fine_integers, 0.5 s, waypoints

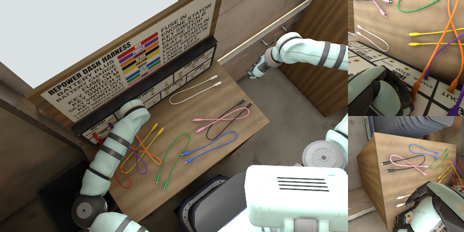R 459 -367 165, 57 -31 -76, -21 84 -50, 10, tips 14 23 90, 14 56 91, 6 36 62. L 602 115 128, 56 49 -67, 1 81 59, 0, tips 13 -34 90, 16 -42 91, 5 -37 57. Base. Camera 242 159 1075, 25 -18 -95, -60 -80 0
45853,-36735,16480,-4801,24898,-5920,1039,1445,2305,8998,1440,5587,9123,564,3620,6204,60177,11475,12765,2556,24409,7947,0,1314,-3424,8996,1622,-4161,9095,540,-3671,5651,0,0,0

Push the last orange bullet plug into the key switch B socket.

45857,-36729,16475,-4803,24896,-5923,1063,1486,2318,8993,1400,5588,9097,565,3619,6167,60213,11505,12694,2559,24406,7944,1111,1440,-2090,9048,1520,-5816,9140,544,-3668,6234,1,-6,-1
